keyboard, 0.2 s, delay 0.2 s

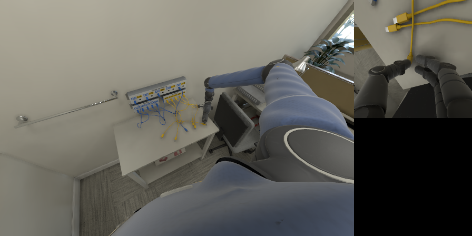R 260 888 675, -4 93 -38, 22 38 90, 9, tips 0 -16 175, 15 15 177, -15 15 177. Base. Head -27 51. Camera 922, 0 78 62, 100 0 0

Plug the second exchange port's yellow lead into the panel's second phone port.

> a2 f1 s5 i1 x2 thumb 0 -12 5 index 0 8 3 middle 0 9 3
